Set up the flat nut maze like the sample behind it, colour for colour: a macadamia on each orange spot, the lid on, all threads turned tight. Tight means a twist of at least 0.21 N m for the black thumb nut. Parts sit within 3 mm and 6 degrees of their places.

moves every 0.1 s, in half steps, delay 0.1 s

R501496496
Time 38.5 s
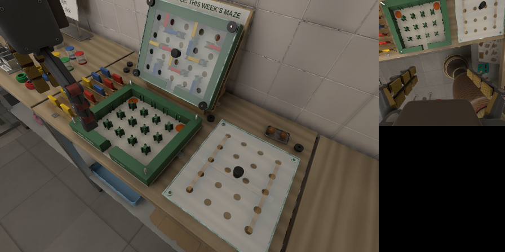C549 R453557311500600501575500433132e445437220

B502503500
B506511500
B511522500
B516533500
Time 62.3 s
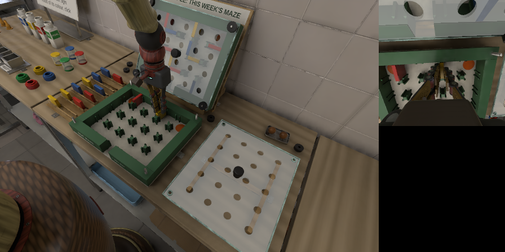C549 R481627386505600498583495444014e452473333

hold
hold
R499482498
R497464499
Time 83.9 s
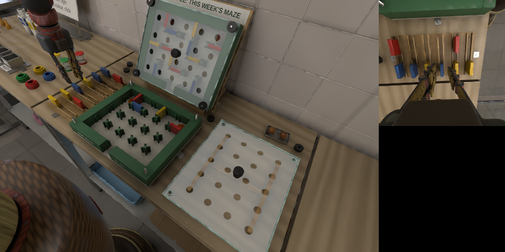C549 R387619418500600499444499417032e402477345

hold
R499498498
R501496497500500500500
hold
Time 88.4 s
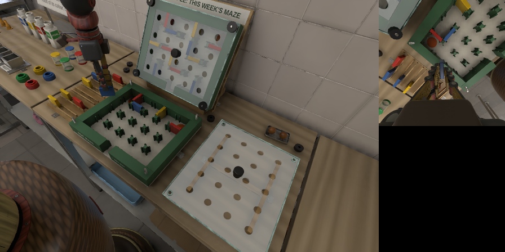C549 R433610394499600500525501403011e426461326

R608498439499434498500
R606498440499440498500
R600500442499446498500
R586506449499458498500
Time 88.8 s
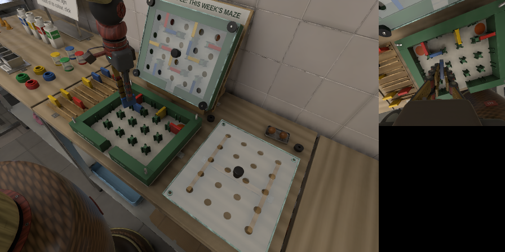C549 R456610381499600500567501426011e437459320

R569512461499470498500
R544518474499482498500
R523520486
R508512493
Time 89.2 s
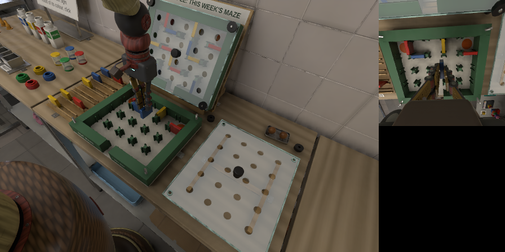C549 R471613373499600500583501444011e444460317

R503502497
hold
hold
hold
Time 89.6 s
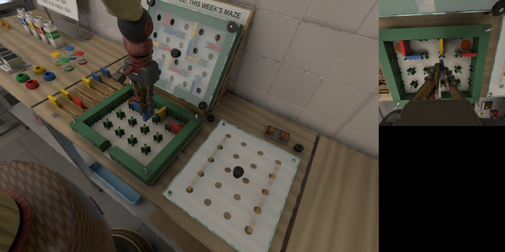C549 R472615372500600499583500444011e445461318

hold
hold
R501502497
R503506497
R503512497
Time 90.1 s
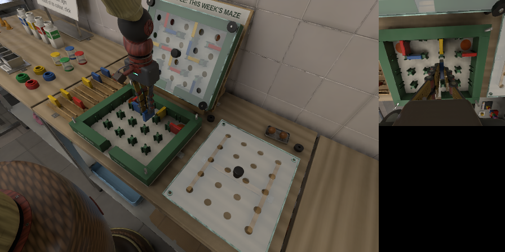C549 R472615373500600499583500444011e446461318

R503514497
R501514497
R499514498
R499516496
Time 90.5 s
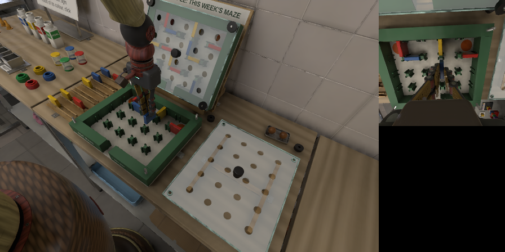C549 R473618373500600499583500444011e447463320

R499520496
R501522496502500499500
R501526496
R501524496
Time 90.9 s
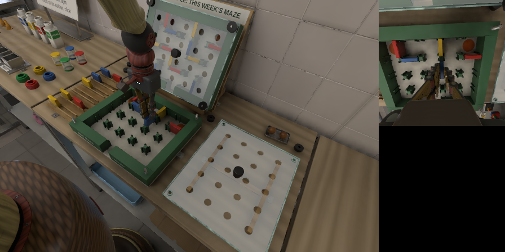C549 R473623373500600500583500444011e448466323

R501518497
R501508497
R501502496
hold
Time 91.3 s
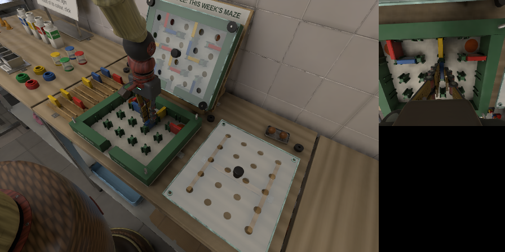C549 R472628373500600500583500444011e449469325

hold
R501496497500500500500
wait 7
R499496498500500500520
hold
hold
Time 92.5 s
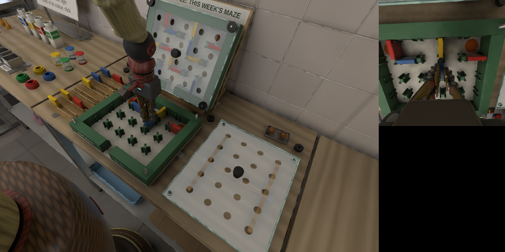C549 R472628373500600500583500444011e449469325

hold
hold
R501498496
hold
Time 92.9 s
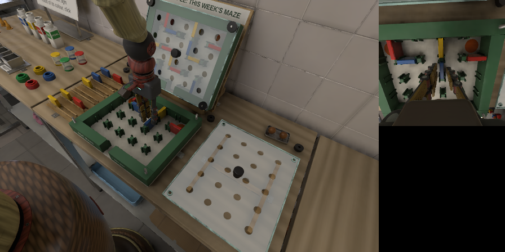C549 R472628373500600500583500444030e449469325

hold
R499492498
R499474498
R492454503500502500500
